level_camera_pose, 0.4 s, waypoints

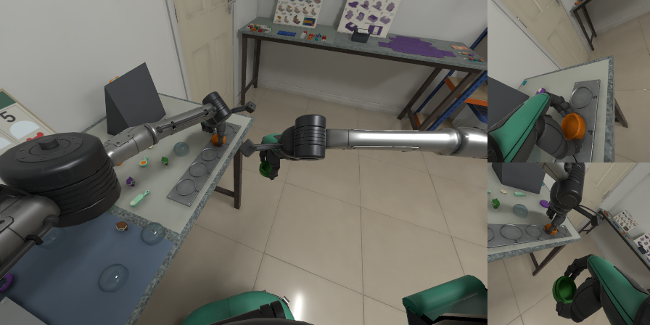R 82 399 334, 0 100 1, -19 0 98, 49, tips 15 14 124, 24 77 126, 6 77 125, -10 42 58, -22 41 53. L -81 467 526, -1 100 0, 32 0 -95, 48, tips 15 -14 124, 24 -77 126, 6 -78 125, -10 -42 58, -22 -41 53. Base. Head -14 42. Camera 492, 2 75 66, 100 -3 0
R521600334500600501481500598049t500500500i500500500m500500500r500500500l500500500 L480617381499600500532500405048t500500500i500500500m500500500r500500500l500500500 B500500500 E500500

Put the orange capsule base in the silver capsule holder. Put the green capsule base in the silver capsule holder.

R521600334499600500481499598034t500507499i499497500m500497499r501499501 L480617381499600500532500405054t500504500i500497500m500497500r501501501 E503498
